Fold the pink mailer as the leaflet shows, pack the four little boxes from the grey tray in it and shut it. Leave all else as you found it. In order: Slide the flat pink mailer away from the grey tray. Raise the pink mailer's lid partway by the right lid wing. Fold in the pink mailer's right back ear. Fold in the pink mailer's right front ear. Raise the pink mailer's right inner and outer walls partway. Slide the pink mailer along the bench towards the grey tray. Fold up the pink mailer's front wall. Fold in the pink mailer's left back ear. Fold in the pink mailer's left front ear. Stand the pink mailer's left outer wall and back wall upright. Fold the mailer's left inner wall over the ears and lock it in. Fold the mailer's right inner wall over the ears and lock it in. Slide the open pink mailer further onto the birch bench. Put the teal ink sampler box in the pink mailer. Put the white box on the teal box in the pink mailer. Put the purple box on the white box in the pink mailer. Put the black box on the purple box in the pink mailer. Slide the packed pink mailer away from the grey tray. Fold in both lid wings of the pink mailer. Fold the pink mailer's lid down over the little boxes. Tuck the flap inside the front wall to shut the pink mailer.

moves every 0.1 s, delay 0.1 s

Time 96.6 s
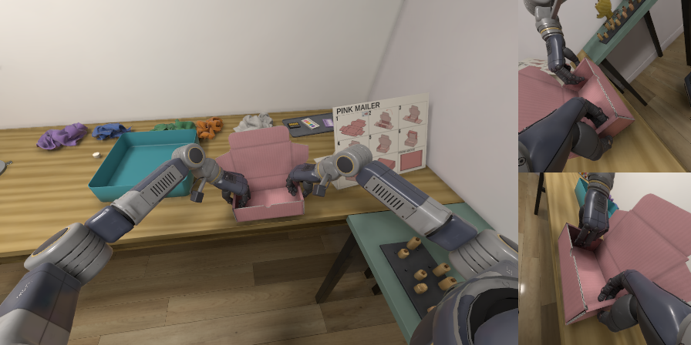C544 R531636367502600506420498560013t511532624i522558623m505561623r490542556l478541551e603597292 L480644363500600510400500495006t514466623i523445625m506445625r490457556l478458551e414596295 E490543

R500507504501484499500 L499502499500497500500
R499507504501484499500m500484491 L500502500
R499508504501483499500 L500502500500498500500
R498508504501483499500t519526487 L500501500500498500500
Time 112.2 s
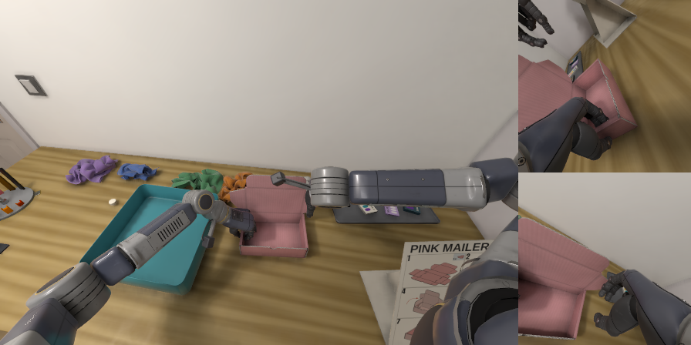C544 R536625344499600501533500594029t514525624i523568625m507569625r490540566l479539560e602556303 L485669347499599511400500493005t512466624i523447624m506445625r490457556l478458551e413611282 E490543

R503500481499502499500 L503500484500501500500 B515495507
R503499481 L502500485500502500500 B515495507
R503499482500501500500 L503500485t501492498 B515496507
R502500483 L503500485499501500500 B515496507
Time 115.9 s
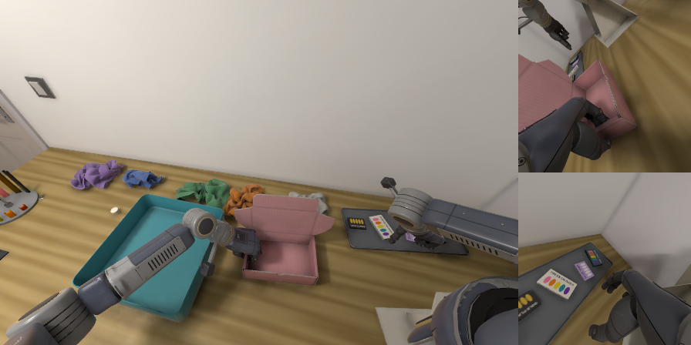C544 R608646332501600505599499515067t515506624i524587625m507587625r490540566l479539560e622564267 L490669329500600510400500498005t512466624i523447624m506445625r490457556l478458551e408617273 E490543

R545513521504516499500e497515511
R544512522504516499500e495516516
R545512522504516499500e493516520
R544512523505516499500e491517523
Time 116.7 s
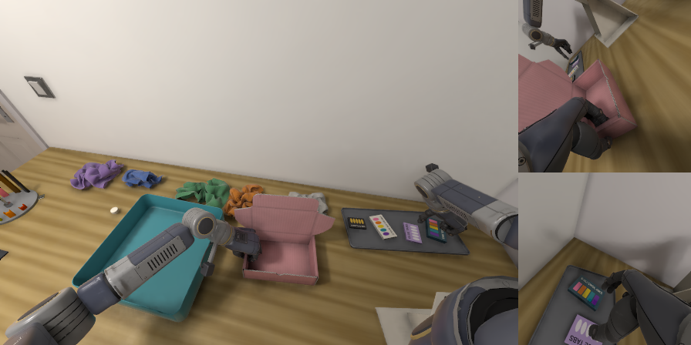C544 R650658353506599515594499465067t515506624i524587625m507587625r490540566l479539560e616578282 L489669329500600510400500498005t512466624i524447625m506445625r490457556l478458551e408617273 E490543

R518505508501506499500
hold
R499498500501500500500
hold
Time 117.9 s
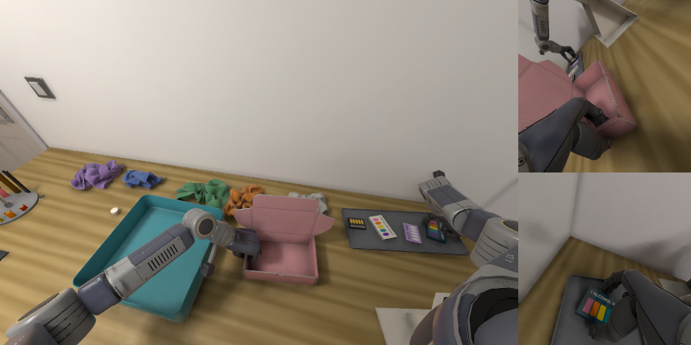C544 R661671357508598517589500455067t515506624i524587625m507587625r490540566l479539560e606589293 L489670329500600510400500498005t512466623i523447625m506445625r490457556l478458551e408617273 E490543

R498501499
Rm500501501
hold
Rt500505500i500495500m500496501
Ri500494500m500495501
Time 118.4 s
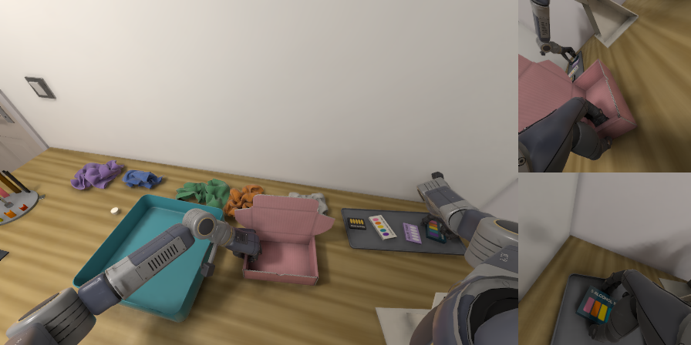C544 R662672357509598517590500455067t515506624i524587625m507587625r490540566l479539560e605590294 L490670329500600510400501498005t512466623i523447625m506445625r490457556l478458551e408617273 E490543

Rt500505500
Rt500504500i500495500m500495500
Rt500504500i500495500m500495500
Rt500504500i500495500
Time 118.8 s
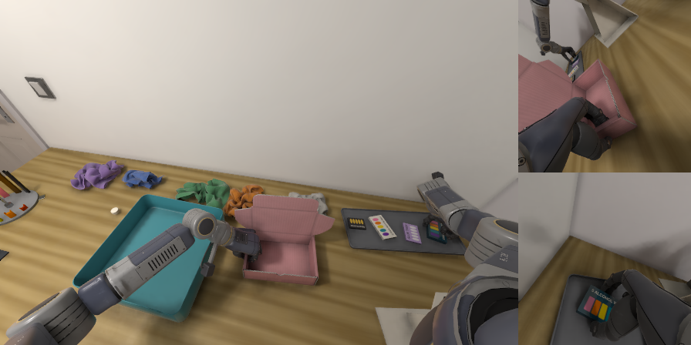C544 R662672357509598517589499455057t515511624i524581625m507585625r490540566l479539560e605590294 L490670329500600510400500498005t512466623i523447625m506445625r490457556l478458551e408617273 E490543

Rt500499500i500501500m499495500
hold
Rm499495500
hold
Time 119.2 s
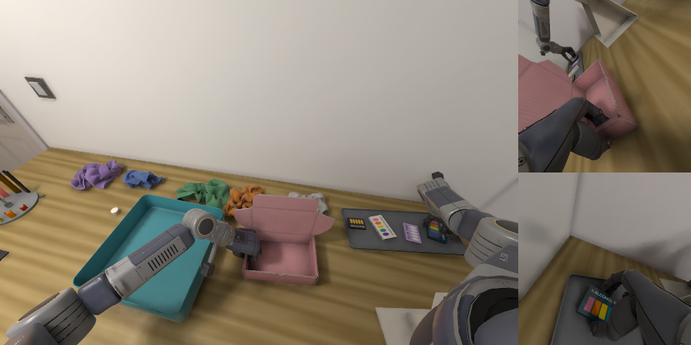C544 R662672357509598517590499455055t515511624i524581625m506581625r490540566l479539560e605590294 L490670329500600510400500498005t512466623i523447625m506445625r490457556l478458551e408617273 E490543

Rm500496501
Rm500496501
Rt500503500i500499500m500499500
Rt500508500i500497500m500498500r500500498l500500499
Rt501512499i500495500m500496499r500500497l500500497
Rt501511499i500494500m500494499r500500497
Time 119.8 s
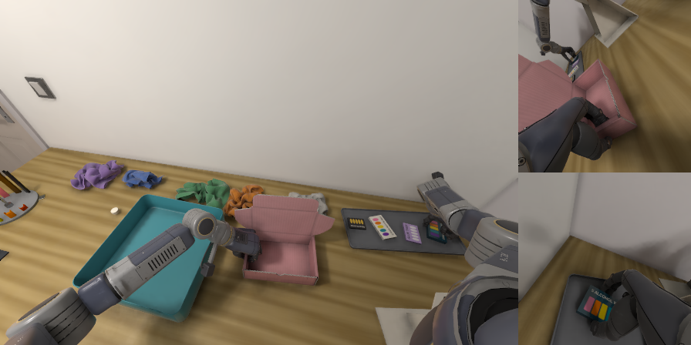C544 R662672357509598517590499455053t515512625i524580625m507580625r490540565l479539559e605590294 L490670329500600510400501498005t512466623i523447625m506445625r490457556l478458551e408617273 E490543

Rt500511499i499493499m499492499r500500497l501500497
Rt500511499i499493499r500500497
Rr500500497l500500498
Rr500500497l500500498
hold
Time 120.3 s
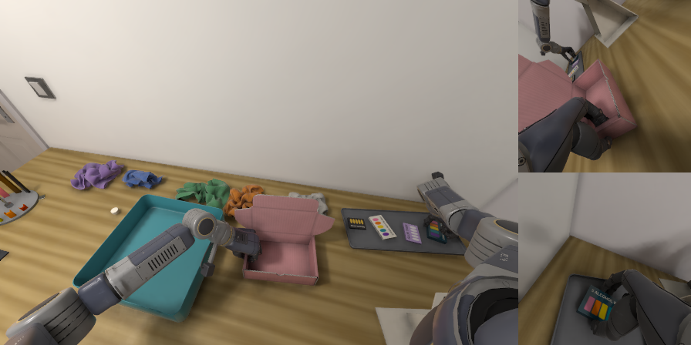C544 R662672357509598517590500456051t515513624i523579625m506579625r490540561l479539555e605590294 L490670329500600510400500498005t512466623i523447625m506445625r490457556l478458551e408617273 E490543

Rr500501497l500501498
R498499499
R498491499
R498480499m500493499r499501499l500501498
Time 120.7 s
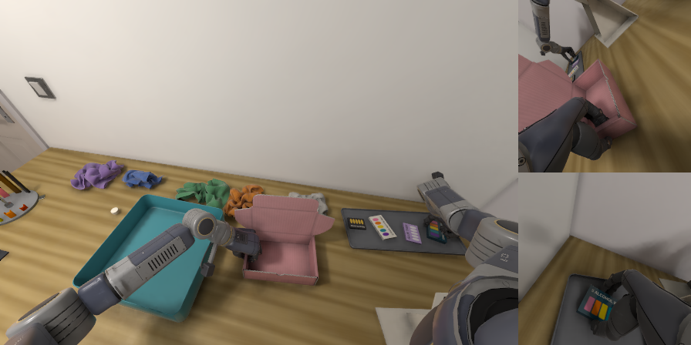C544 R661672357508598517590500456051t515513624i523579625m506579625r490541558l479540553e605589294 L490670329500600510400500498005t512466623i523447625m506445625r490457556l478458551e408617273 E490543

R499470499e512481492
R499468498e512480493
R499479498r500501499e506488497
hold
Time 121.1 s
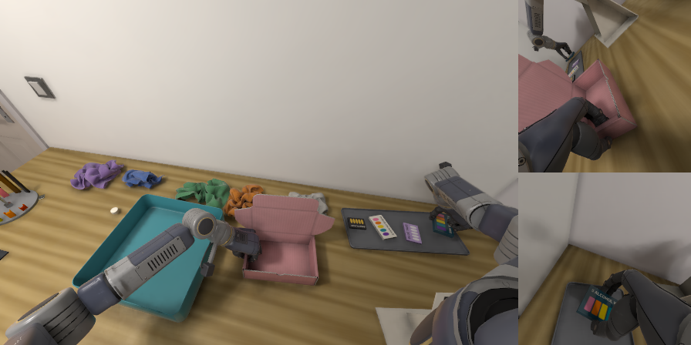C544 R661660357509598517589500455051t515513624i523579625m506579625r490541557l478541551e610582290 L489669329500600510400501498005t512466623i523447625m506445625r490457556l478458551e408617273 E490543

hold
hold
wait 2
R499498498
Lt502491497i499504498m500506497
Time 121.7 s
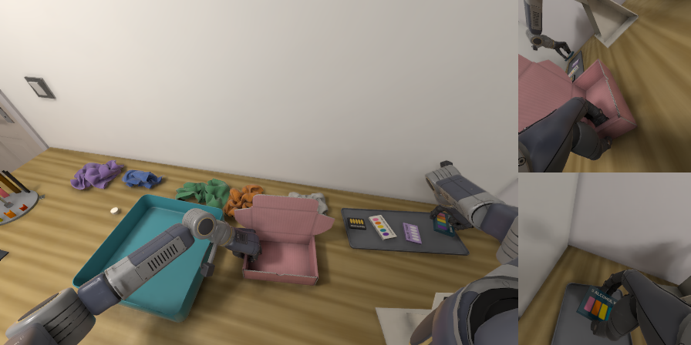C544 R661660357508598517589500455051t515513624i523579625m506579625r490542556l478541551e611582290 L489669329500600510400500498005t512466623i523447625m506445625r490457556l478458551e408617273 E490543

hold
hold
hold
R484491493499495500500
R467483486498490500500
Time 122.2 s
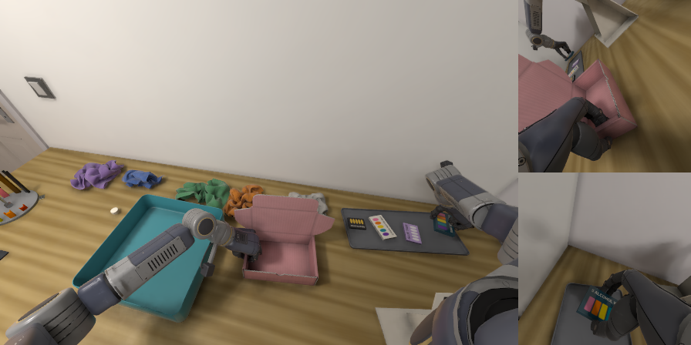C544 R660660356508598517590500456051t515513624i523579625m506579625r490542556l478541551e611581289 L489669329500600510400500498005t512466623i523447625m507445625r490457556l478458551e408617273 E490543

R459479481498488499500e518479470
R455479480497487500500e514477473
R453482480497486500500e510482478 L499499499
R452486480497486500500e507486482
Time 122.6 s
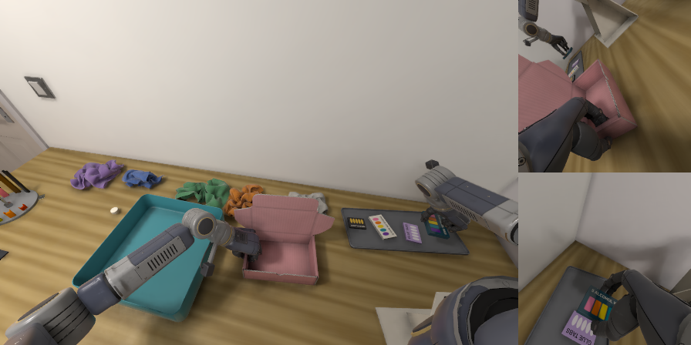C544 R642651349506599515596498474051t515513624i523579625m506579625r490542556l478541551e618573277 L489669329500600510400500498005t512466623i523447625m507445625r490457556l478458551e408617273 E490543

R451491478496486500500e505488486
R452494477496486501500e503491490
R452496476496487501500e502493493
R453496475496487500500e501495496
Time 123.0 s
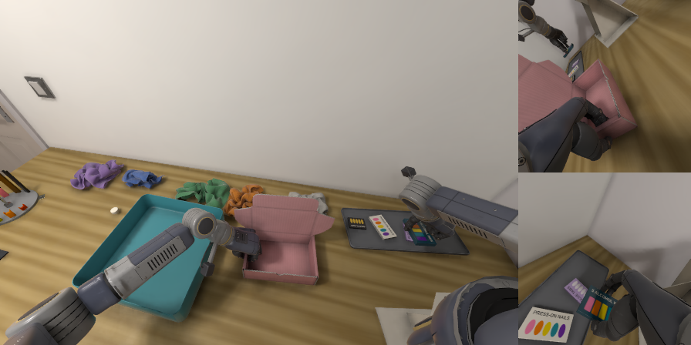C544 R622648340503599511600498495051t515513624i523579625m506579625r490542556l478541551e621568270 L489669329500600510400500498005t512466623i523447625m507445625r490457556l478458551e408617273 E490543

R453497475496487501500e501497497
R453497475496487501500e500498501
R452498476496486500500e499499507
R452498477497486500500e497502512
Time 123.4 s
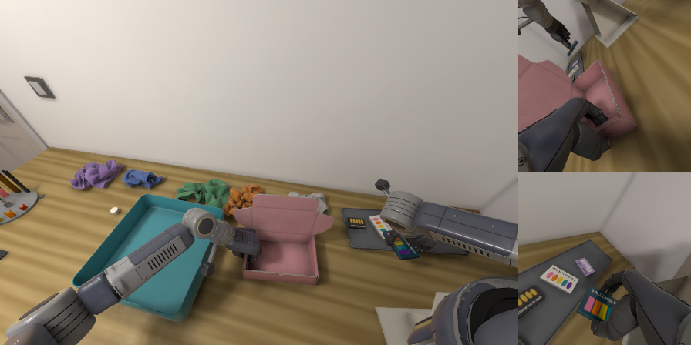C544 R601647329501600505599498515051t515513624i523579625m506579625r490542556l478541551e621566269 L490669329500600510400500498005t512466623i523447625m507445625r490457556l478458551e408617273 E490543

R452498479497486501500e495503517
R451498481497485501500e492506523
R451499485497485500500e489509531
R452500489498485500500
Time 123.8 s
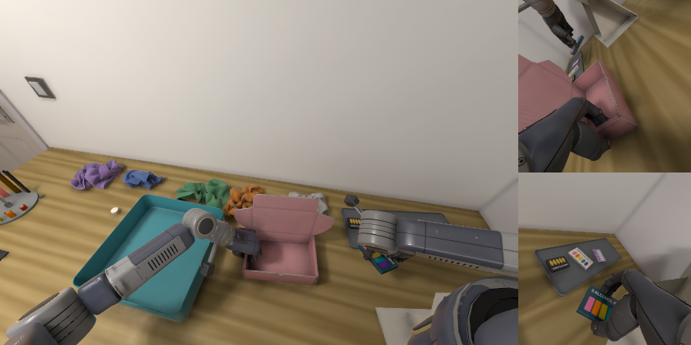C544 R582647322500600502594499534051t515513624i523579625m506579625r490542556l478541551e619567276 L490669329500600510400500498005t512466623i523447625m507445625r490457556l478458551e408617273 E490543

R452500495499484500500
R451500500500483500500e476516540
R451503503500483500500e472515541
R451505505500482501500e468513538
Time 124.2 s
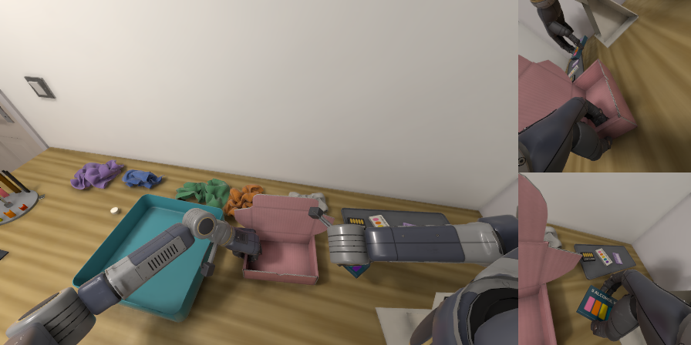C544 R561647319501600500583499555051t515513624i523579625m506579625r490542556l478541551e611574292 L490669329500600510400500498005t512466623i523447625m507445625r490457556l478458551e408617273 E490543

R451507507500482501500e467512535
R451509508500482500500e464512533
R454510509500484500500e464512527
R457511509501487502500e469512520
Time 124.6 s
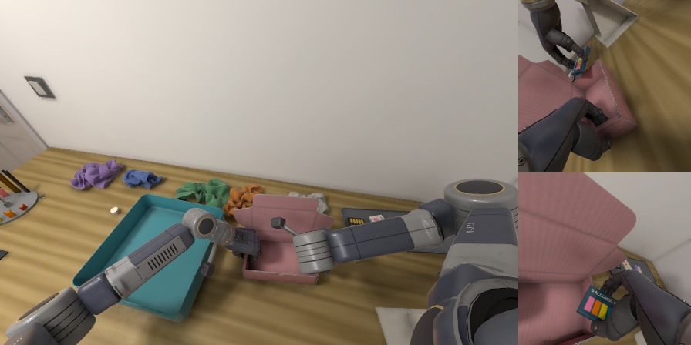C544 R538650323501600500563500578051t515513624i523579625m506579625r490542556l478541551e596579308 L490669329500600510400500498005t512466623i523447625m507445625r490457556l478458551e408617273 E490543

R463513507504491507500e480511511
R471515505507494511500
R481523503507496511500
R489532501506498509500
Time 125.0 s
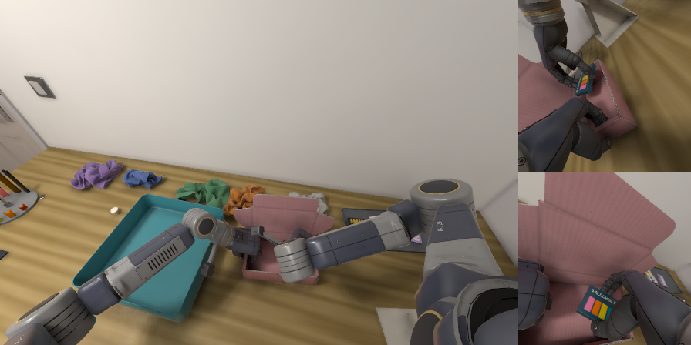C544 R522657327490599506552500585051t515513624i523579625m506579625r490542556l478541551e587585314 L490669328500600510400501498005t512466623i523447625m507445625r490457556l478458551e408617273 E490543

R495532500
R499527500
R500518500e501514493
R500510499e503513491
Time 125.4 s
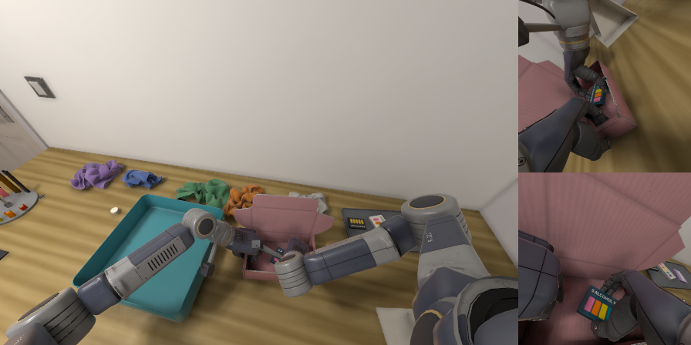C544 R520669327484598510551500586051t515513624i523579625m506579625r490542556l478541551e586593311 L490669329500600510400501498005t512466623i523447625m507445625r490457556l478458551e408617273 E490543

R500504498
hold
hold
hold
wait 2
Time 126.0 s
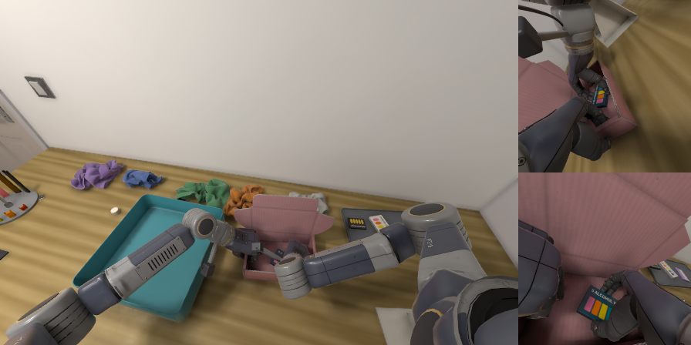C544 R520672327484598510551500586051t515513624i523579625m506579625r490542556l478541551e586596309 L490669329500600510400501498005t512466623i523447625m507445625r490457556l478458551e408617273 E490543

hold
R501499500
hold
R500500499
hold
Rt500509499i500496500m500494499r500501500
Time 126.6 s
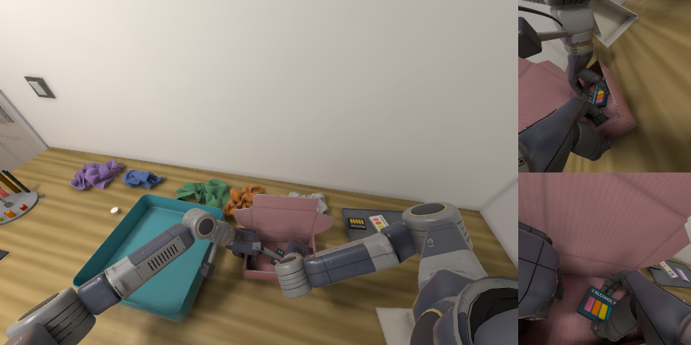C544 R520672328484598510551500586051t515513624i523579625m506579625r490542556l478541551e587596308 L490669329500600510400501498005t512466623i523447625m507445625r490457556l478458551e408617273 E490543

Rt500504500i500498500m500498500
Rt500499500i500501500m500501500r500499500
Rt500498500i500502500m500502500r500499500
Rt500497500i500503500m500503500
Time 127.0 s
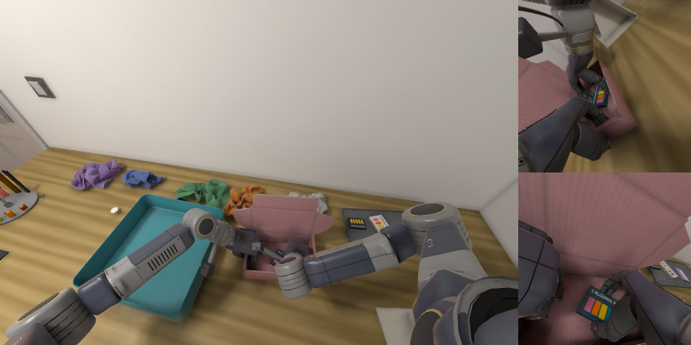C544 R520672327484598510551500586054t515511625i524580625m506580625r490542556l478541551e586596309 L490669329500600510400501498005t512466623i523447625m507445625r490457556l478458551e408617273 E490543

Rt500497500i500504500m500504500
Rt500496500i500505500m500505500r500499502l501498502 Lt501491498i499503499
Rt500498500m500504500r500499506l500498505
Rl500499504
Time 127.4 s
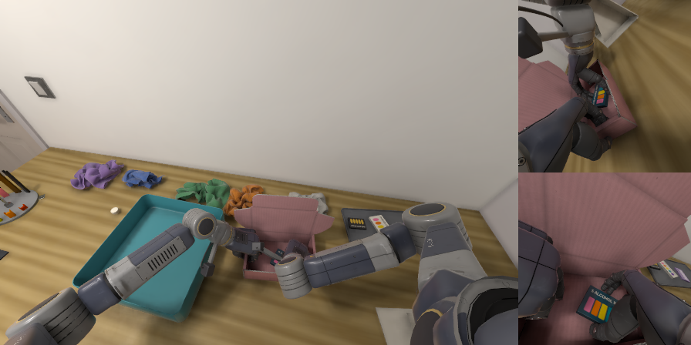C544 R520672327484598510551500586063t515507625i524585625m506585625r490541558l479540552e587596309 L490669329500600510400501498005t512466623i523447625m507445625r490457556l478458551e408617273 E490543

Ri500501500l500500503
Rr500500502
R500499499r500500502l500500502
R500496499r500500502
R500483499r500500502l500500502
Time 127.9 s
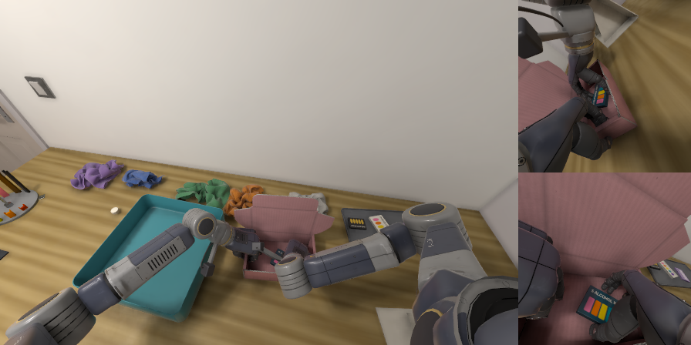C544 R520672327484598510551500586064t515507625i524586625m506586625r490541563l478539556e587596309 L490669329500600510400501498005t512466624i523446625m507445625r490457556l478458551e408617273 E490543

R501469498r500500502
R504464497499500499500l501500502e507484503
R509467495498501497500e506483504
R520474492495504492500e506486502
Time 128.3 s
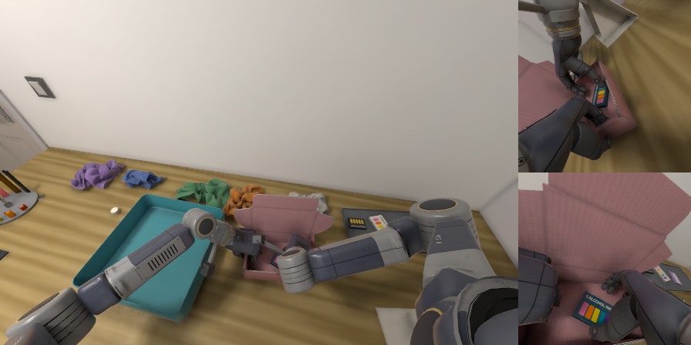C544 R521661327484598509551500586064t515507625i524586625m506586625r490541566l478539559e589592309 L490669329500600510400501498005t512466624i523446625m507445625r490457556l478458551e408617273 E490543

R531482490492507488500e508488499
R541486488494509490500e519487490
R547488487497511495500e530485479
R551489487498514498500e536483470
